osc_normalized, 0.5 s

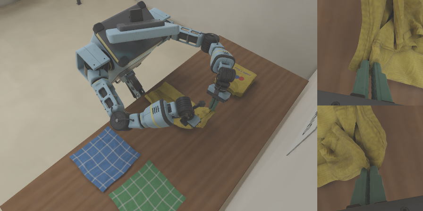R 627 -88 904, 14 33 -93, 99 -11 11, 3. L 639 79 898, 7 -35 -93, -100 4 -9, 6. Base. Camera 905 -710 1903, -39 47 -79, 74 67 4

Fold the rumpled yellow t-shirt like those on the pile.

[-0.274, 0.021, 0.241, 0.000, 0.000, 0.000, 1.00, -0.286, 0.029, 0.247, 0.000, 0.000, 0.000, 0.90, 0.000, 0.000, 0.000]
